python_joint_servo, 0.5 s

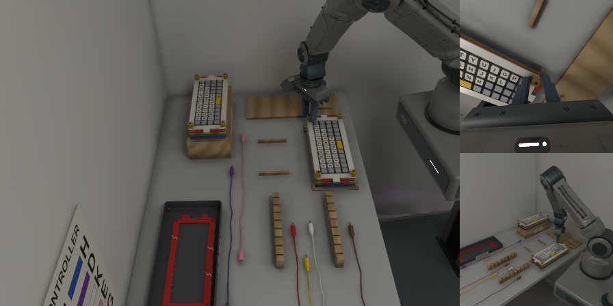R joints -10 44 -46 126 59 35 75, 415 -188 59, 0 -1 -100, 42 -91 1, 26. Torso joints 553. Base. Camera 739 930 980, -4 -73 -68, -99 12 -7
arm.servo_j([-0.180, 0.774, -0.798, 2.195, 1.036, 0.608, 1.310])
arm.gripper.move(0.026)
torso.move(0.553)
base.move(0.000, 0.000, 0.000)

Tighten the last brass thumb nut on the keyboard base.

arm.servo_j([-0.012, 0.679, -0.581, 2.193, 0.794, 0.482, 0.457])
